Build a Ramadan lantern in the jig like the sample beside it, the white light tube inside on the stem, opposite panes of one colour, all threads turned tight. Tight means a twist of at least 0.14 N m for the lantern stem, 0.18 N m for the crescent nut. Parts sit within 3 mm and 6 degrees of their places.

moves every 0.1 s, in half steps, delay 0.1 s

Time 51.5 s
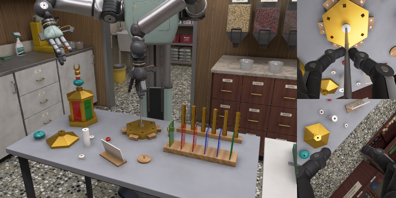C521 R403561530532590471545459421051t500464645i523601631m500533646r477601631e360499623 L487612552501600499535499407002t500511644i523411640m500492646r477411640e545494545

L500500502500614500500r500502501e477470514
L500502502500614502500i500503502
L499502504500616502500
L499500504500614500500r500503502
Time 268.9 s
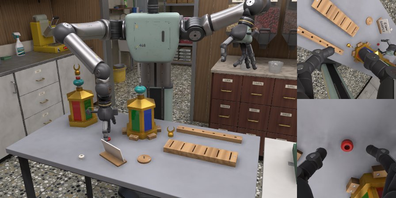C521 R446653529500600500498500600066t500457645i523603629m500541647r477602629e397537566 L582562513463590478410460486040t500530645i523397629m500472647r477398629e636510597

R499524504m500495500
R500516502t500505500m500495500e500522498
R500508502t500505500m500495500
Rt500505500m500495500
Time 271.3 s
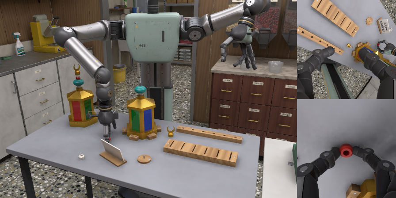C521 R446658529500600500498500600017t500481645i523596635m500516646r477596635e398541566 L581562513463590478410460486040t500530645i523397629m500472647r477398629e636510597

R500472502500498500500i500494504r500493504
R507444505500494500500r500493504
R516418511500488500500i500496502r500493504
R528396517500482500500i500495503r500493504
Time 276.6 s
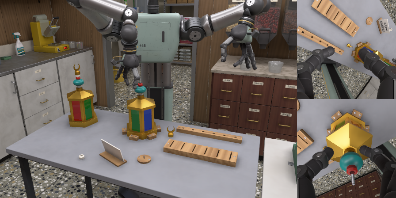C521 R474596539499600502442498582043t500469645i523599632m500530646r477601630e413496572 L581562513463590478410460486040t500530645i523397629m500472647r477398629e636510597

R419568428498518500500
R417568427498518500500
R415568425498518500500
R415568425498518500500e487568478
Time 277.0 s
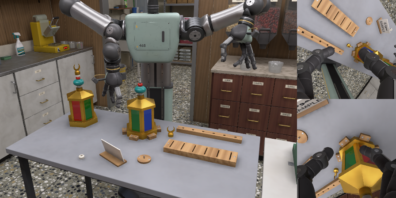C521 R457612523500600502454498589043t500469645i523599632m500530646r477602629e406507569 L582562513463590478410460486040t500530645i523397629m500472647r477398629e636510597

R417574425498518502500e490580476
R422578430498518502500e498584475
R426584435498518500500
R430586436496518499500e520588475
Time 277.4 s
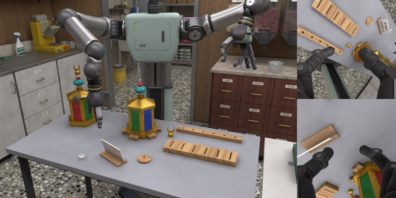C521 R439629506500600502466498594043t500469645i523599632m500530646r477602629e404523564 L581562513463590478410460486040t500530645i523397629m500472647r477398629e636510597

R435586441496518499500e528588476
R443578450498516500500
R465560468498510500500
R484544485
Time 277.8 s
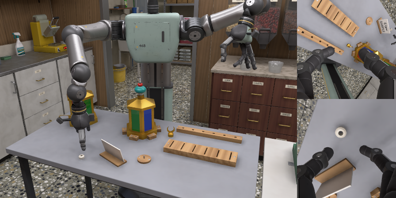C521 R425647493500600501479499598043t500469645i523599632m500530646r477602629e410540559 L581562513463590478410460486040t500530645i523397629m500472647r477398629e636510597

R496522497
hold
hold
R500498502
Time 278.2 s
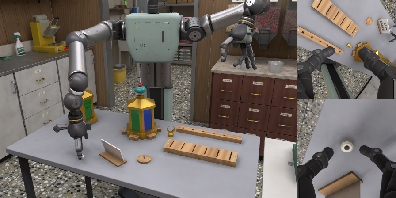C521 R423654491500600500480500598043t500469645i523599632m500530646r477602629e413546558 L581562513463590478410460486040t500530645i523397629m500472647r477398629e636510597

hold
R500500502t500502500i500503497m500499500
R499510504t500505500m500495500
R499520506
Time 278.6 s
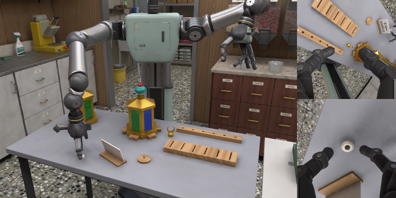C521 R423654491500600500480500598042t500469645i523599632m500529646r477602629e413546558 L581562513463590478410460486040t500530645i523397629m500472647r477398629e636510597

R499522506t500505500m500495500
R499516504t500505500m500495500
R500506502t500505500i500504496m500495500
Rt500505500m500495500
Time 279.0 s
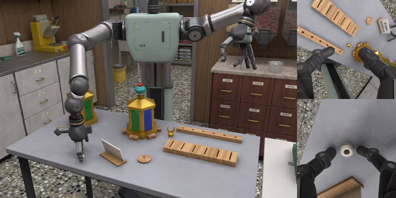C521 R423658491500600500480500598030t500475645i523598633m500523646r477602629e414549558 L581562513463590478410460486040t500530645i523397629m500472647r477398629e636510597

Rt500505500m500495500
Rt500505500m500495500
Rt500505500m500495500
Rt500501500m500499500
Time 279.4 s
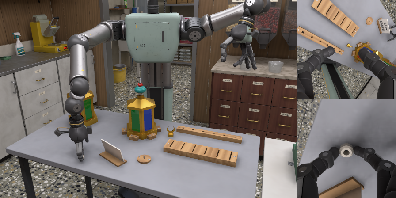C521 R423658491500600500480500598021t500480645i523598633m500518647r477602629e414549558 L582562513463590478410460486040t500530645i523397629m500472647r477398629e636510597

R497500504t500505498i500503497m500492497r500500501
Rt500509496i500501500m500485494r500497503
Rt500512495i500497502m500481492r500494505
Ri500495504r500494505
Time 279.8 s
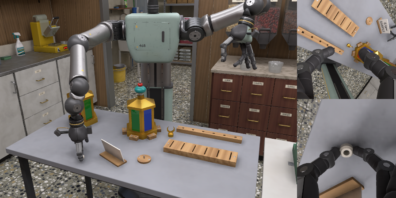C521 R423658491500600500480500598018t500481645i523598634m500517646r477602629e414549558 L582562513463590478410460486040t500530645i523397629m500472647r477398629e636510597

Rt500512496i500494505m500481492r500494505
Ri500493505r500494505
Ri500495503r500493505
Ri500497502r500493504
